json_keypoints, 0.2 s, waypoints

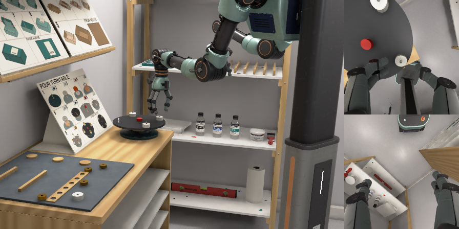R 595 -184 226, 0 0 -100, 0 100 0, 126, tips 0 -75 146, 12 74 147, -12 74 147. L 532 220 111, 0 1 -100, 15 -99 -1, 56, tips 0 37 146, 12 -36 147, -12 -36 146. Base. Camera -1071 1398 595, 77 -59 -25, -61 -79 3
{"right": {"points": [595.3, -184.2, 346.1, 595.1, -257.0, 225.9, 594.9, -110.9, 226.2], "thumb": [0.0, -74.9, 145.6], "index": [11.5, 73.6, 146.7], "middle": [-11.5, 73.6, 146.7]}, "left": {"points": [531.0, 219.7, 230.7, 537.4, 183.0, 110.5, 525.8, 257.8, 110.9], "thumb": [0.0, 36.9, 145.5], "index": [11.5, -36.4, 146.6], "middle": [-11.5, -35.5, 146.1]}, "base": [0.0, 0.0, 0.000]}

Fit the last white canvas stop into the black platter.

{"right": {"points": [595.1, -185.1, 345.9, 594.9, -257.8, 225.8, 594.7, -111.7, 226.1]}, "left": {"points": [530.9, 218.8, 230.8, 537.4, 182.0, 110.6, 525.7, 257.2, 111.0], "thumb": [0.0, 36.6, 145.6], "index": [11.5, -36.7, 146.2], "middle": [-11.5, -35.5, 146.0]}, "base": [-6.5, 29.7, -0.031]}
